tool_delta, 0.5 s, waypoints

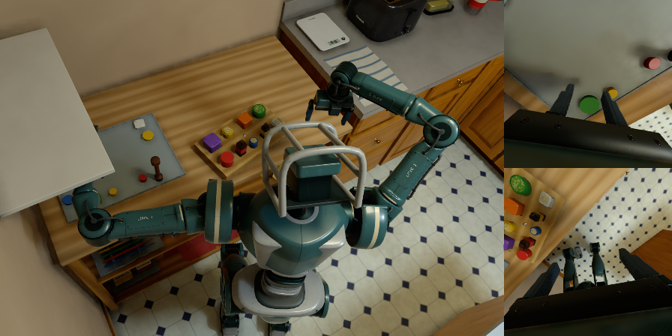R 342 1007 816, 0 100 1, 100 0 0, 110. L -424 1210 696, 0 100 1, 93 0 -37, 51. Base. Camera 1299, 8 85 52, 100 -10 0

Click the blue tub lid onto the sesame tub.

R500500500 L399448514501500481500 B500500500
